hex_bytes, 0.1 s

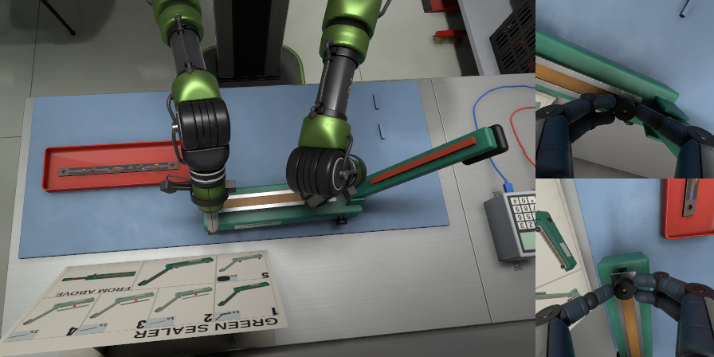R -58 806 212, 0 100 0, -8 0 100, 23, tips 0 -21 129, 12 19 131, -12 19 131. L 177 806 238, 0 100 0, 91 0 42, 23, tips 0 21 130, 12 -19 131, -12 -19 131. Base. Camera 1756, 6 95 32, 100 -6 0

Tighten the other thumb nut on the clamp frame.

7F08027FE8007FF81CD898008008008007F07FF8007F08008058077F57FD80381ADBA8008008008008107FF800810800800800800
